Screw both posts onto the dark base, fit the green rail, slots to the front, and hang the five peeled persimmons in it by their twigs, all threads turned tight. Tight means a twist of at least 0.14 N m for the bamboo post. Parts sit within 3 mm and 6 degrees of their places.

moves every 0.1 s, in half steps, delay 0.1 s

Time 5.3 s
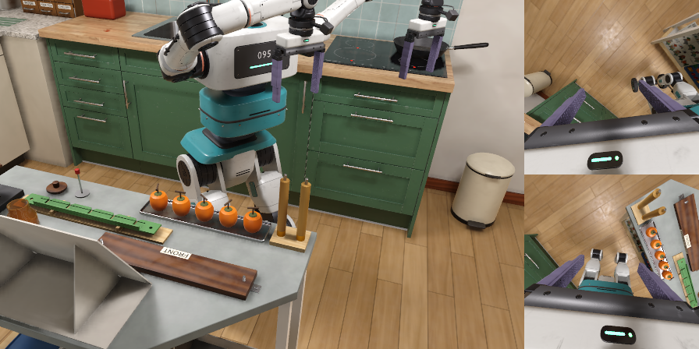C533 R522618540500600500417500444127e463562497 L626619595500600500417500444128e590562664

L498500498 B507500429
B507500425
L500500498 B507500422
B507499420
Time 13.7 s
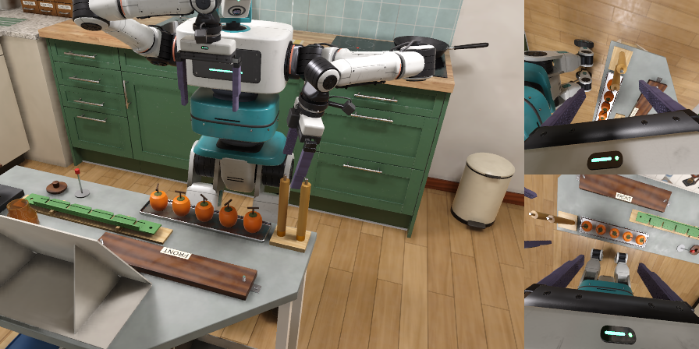C533 R465618518500600500402500521127e392562533 L520647488485598509510511401128e595584520

L534494480487506481500e492484499
L528494483490504486500e494490499
L519494487494504489500e498492500
L511496494497502493500e498494500
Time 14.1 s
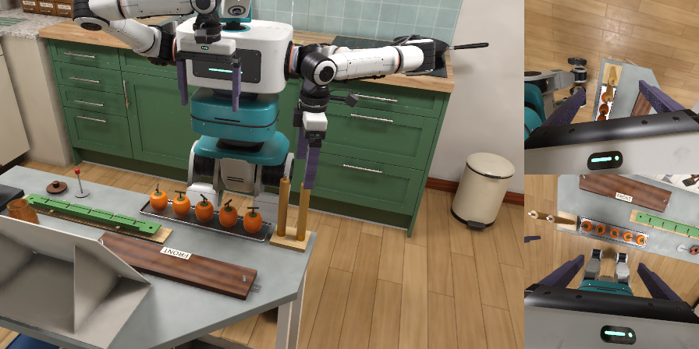C533 R465618518500600500402500521127e392562533 L527645484498600501505501400128e594581520

hold
hold
hold
L503528496500500500460
L505556495500500500460
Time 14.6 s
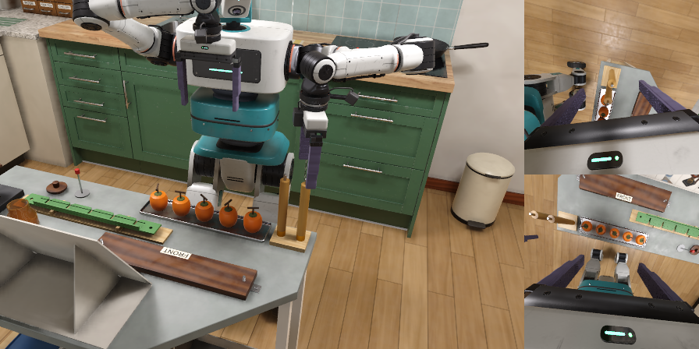C533 R465618518500600500402500521127e392562533 L528645483500600500505500400128e594580520

L505572497500500500460
L502576498
L502576498498500500460e501520494
L500570498498500500460e497518491
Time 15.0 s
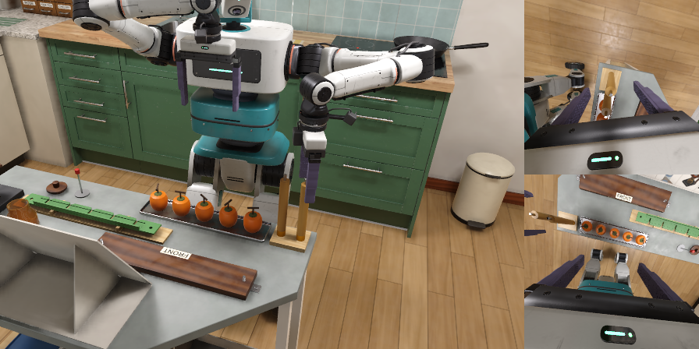C533 R465618518500600500402500521127e392562533 L529659482500600500505500400092e594585519

L500554500e499514494
L500538502e499510496
L500520500e498502498
Le502504500
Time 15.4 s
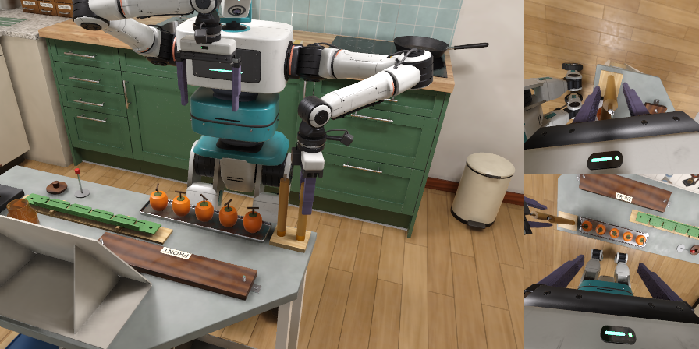C533 R465618518500600500402500521127e392562533 L529672482501600500505500400052e594588517

hold
L500500500500500500465
hold
hold
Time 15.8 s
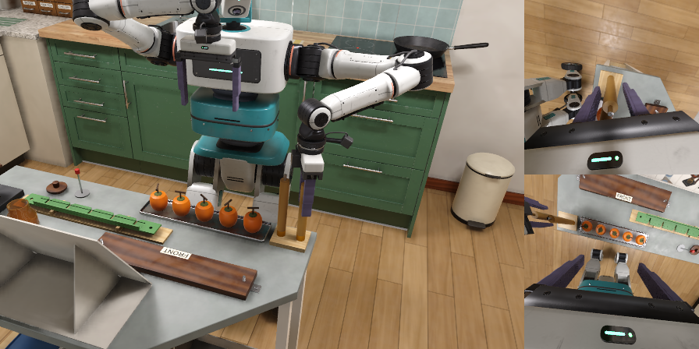C533 R465618518500600500402500521127e392562533 L529672482500600499505499400052e594588517

hold
hold
hold
L500496500
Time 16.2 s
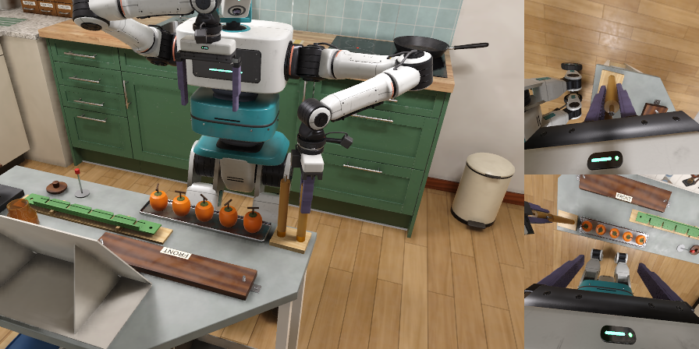C533 R465618518500600500402500521127e392562533 L529672482500600499505499400024e594588517

L500476500
L500456500500500500490
L500448502
L500452500
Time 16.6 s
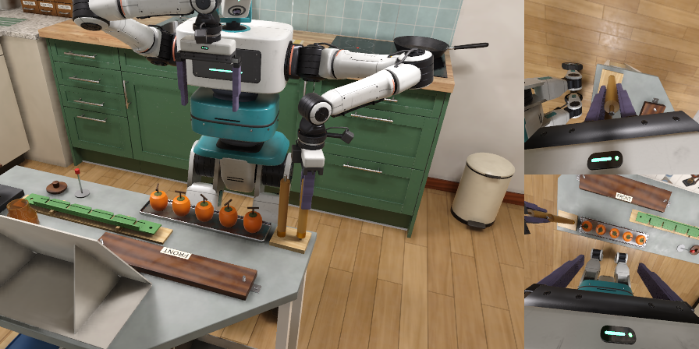C533 R465618518500600500402500521127e392562533 L529668482500600499505499400024e594587518

L500470500
hold
hold
hold
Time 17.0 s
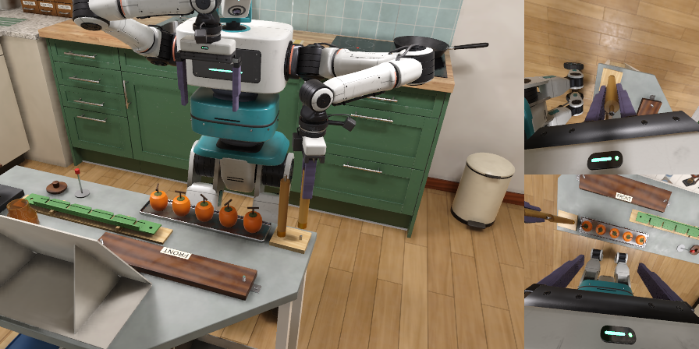C533 R465618518500600500402500521127e392562533 L529661482501600500505500400024e595586519

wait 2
L496470497500490500500e498484502
L491444492500480500500e492472501
L480438478500474500500e478468488
L466450463502468500500e462468473
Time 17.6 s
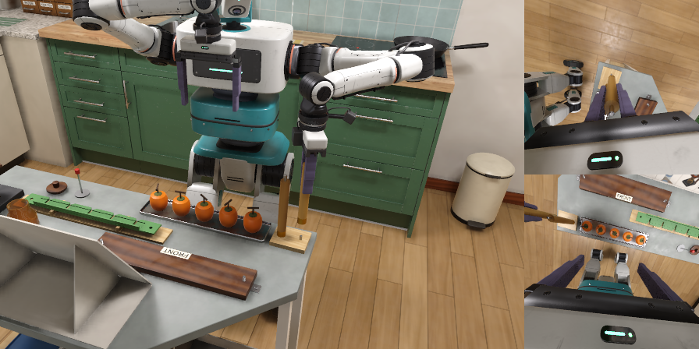C533 R465618518500600500402500521127e392562533 L529655482500600499512499401024e594583519

L449470444500462500500e443468457
L435490431500460500500e428474448
L430500426500458500500
L430504425498456500500
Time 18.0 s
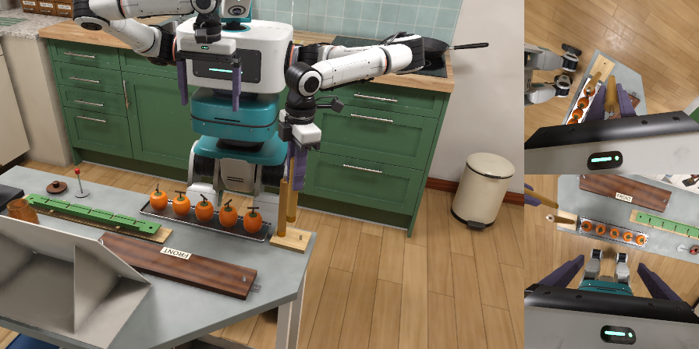C533 R465618518500600500402500521127e392562533 L518648470501600501538501408024e582576510

L428506424498456502500
L430508425498458502500
L432514427498458500500
L435522431496458499500
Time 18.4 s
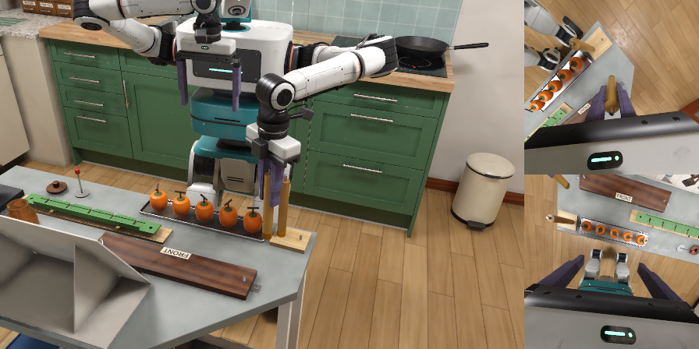C533 R465618518500600500402500521127e392562533 L503649454500600501566501425024e562576499

L451540444496462499500
L468554462498466502500
L483556479498474502500
L496550491498482500500
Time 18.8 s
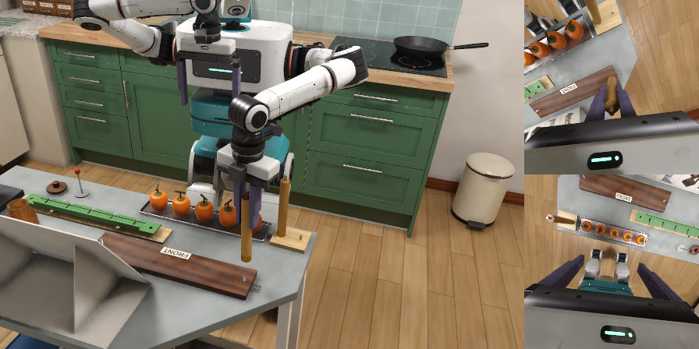C533 R465618518500600500402500521127e392562533 L492657442500600501585500447024e546581493

L499538496e492510497
L500528500
L502512500
L502504500
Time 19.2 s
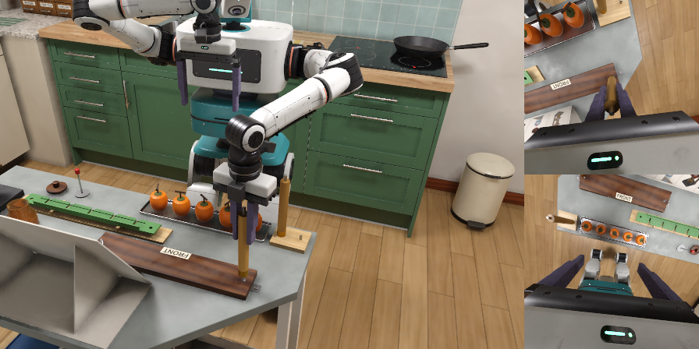C533 R465618518500600500402500521127e392562533 L491666441501600500589500454024e544584492

hold
hold
hold
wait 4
R516510489496486501460 L502502500
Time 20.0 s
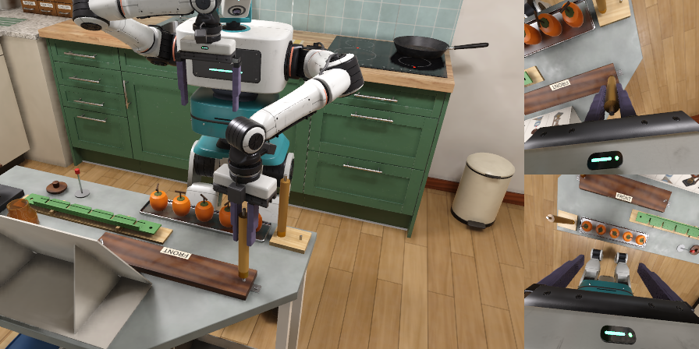C533 R465618518500600500402500521127e392562533 L491666441501600500589500454024e544585492

R532520477489470502460 L504504503
R549530466486458501460 L504508501
R560534460484452499500 L502508500
R565538457482448497460 L500508500
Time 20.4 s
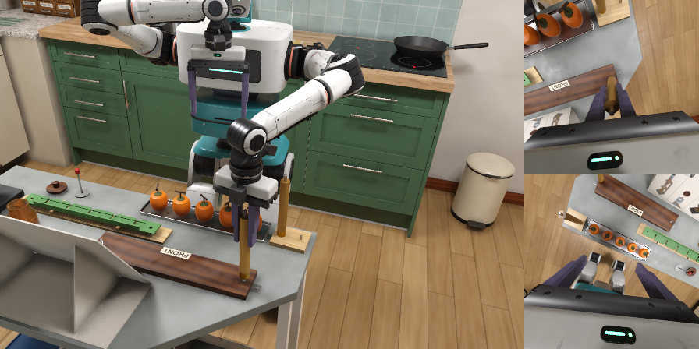C533 R473623513500600492400500497107e398564529 L492667441500600500589500454024e545585492

R565538455483448495474 L500508500
R567536455483448495500 L500510500
R567536457483448493500 L500512500
R569536457483450491500e521530483 L500508500
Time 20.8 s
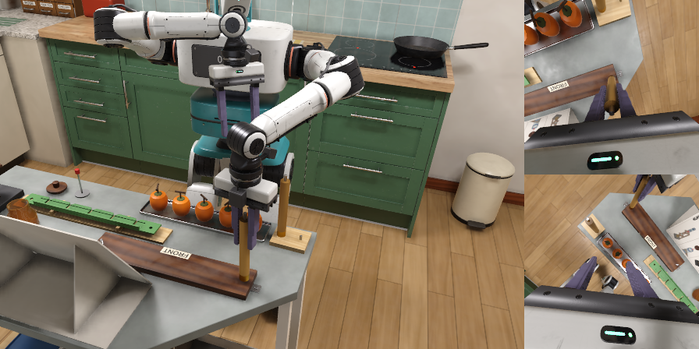C533 R487631503508598482409500459070e406570524 L492670441501600500589500454024e544586492

R569536457484450489500
R568536459486448487500
R566536461488450488500
R559532468488456488500
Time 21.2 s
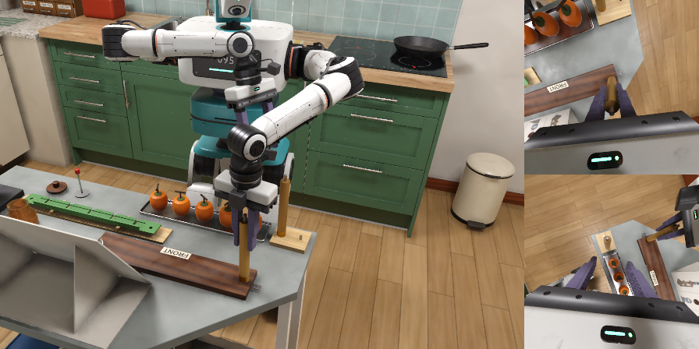C533 R502639494524595478431500427070e411578520 L492670441500600500589500454024e544586492

R551526475490462488500
R536518480494472491500
R521510487497482493500
R509504496499490496500
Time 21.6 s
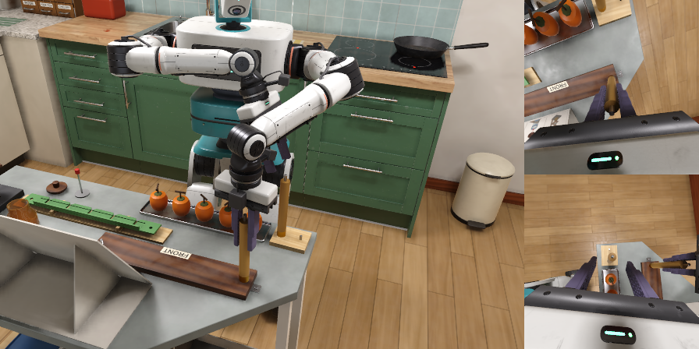C533 R512644489536591480452500412070e414587517 L492670441500600500589500454024e544586492

R502500498
hold
hold
R500500500
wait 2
R503530496500500500482 L500502500500500500511
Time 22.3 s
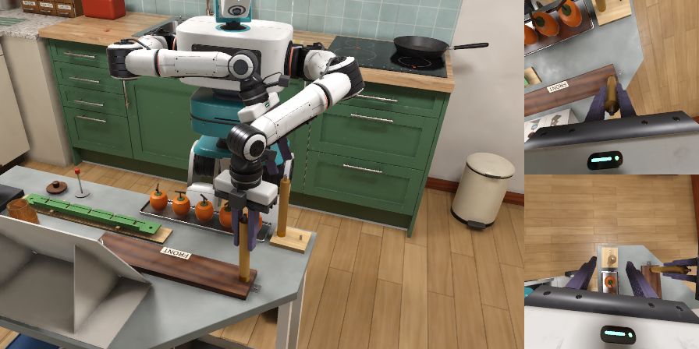C533 R513644489538591481454500411070e414588517 L492670441500600500589500454024e544586492

R505562493
R512580490
R516584489
R518584489
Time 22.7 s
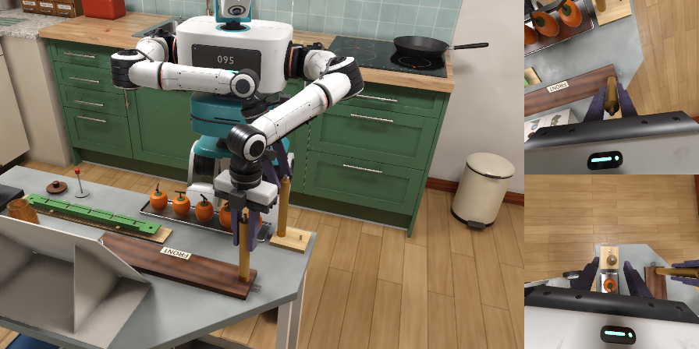C533 R514658487538591481454500411052e415594516 L492670441500600500589500454035e544586492

R518578489
R516560493 L498496498
R511542494 L498494498
R505522497 L498494498
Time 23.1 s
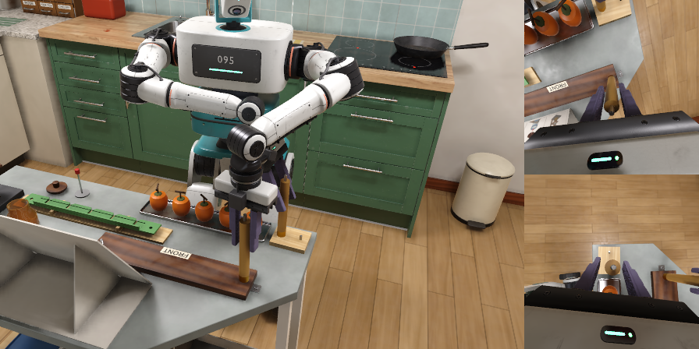C533 R518673485538591481454500411052e420603516 L492670441500600500589500454035e544586492

hold
hold
R500500500500500500464
R500500500
hold
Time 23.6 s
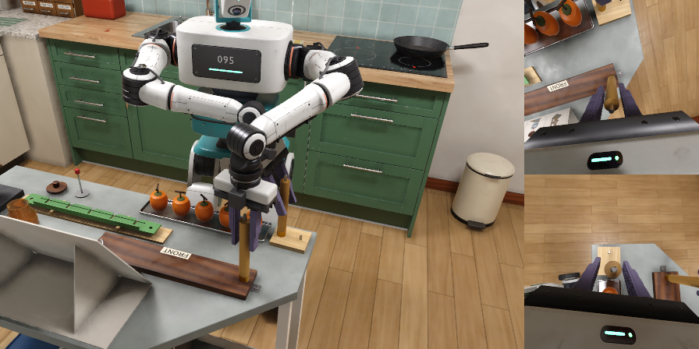C533 R518675485538591481454500411052e421605516 L491669441500600500589500454035e544586492

hold
hold
hold
R500496500
R500478500500500500490
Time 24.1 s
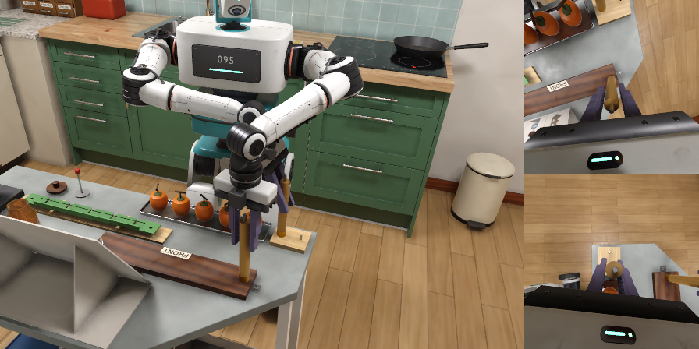C533 R518675485538591481454500411024e421605516 L491670441500600500589500454035e544586492

R500456500
R500448500
R500452500
R500470500
